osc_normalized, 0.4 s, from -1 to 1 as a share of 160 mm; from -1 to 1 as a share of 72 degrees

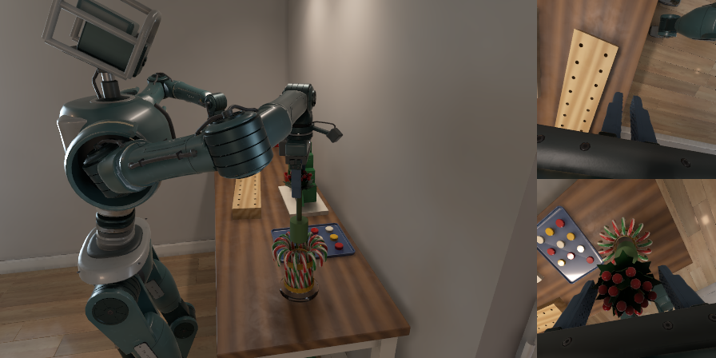R 443 -186 326, 1 0 -100, -43 -90 -1, 83. L 299 301 235, -2 0 -100, -100 6 2, 12. Base. Camera 196 -917 679, 21 89 -40, 97 -24 -3

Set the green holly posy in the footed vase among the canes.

[0.013, 0.022, -0.254, 0.000, 0.000, 0.000, -0.47, 0.000, 0.000, 0.000, 0.000, 0.000, 0.000, 0.78, 0.000, 0.000, 0.000]
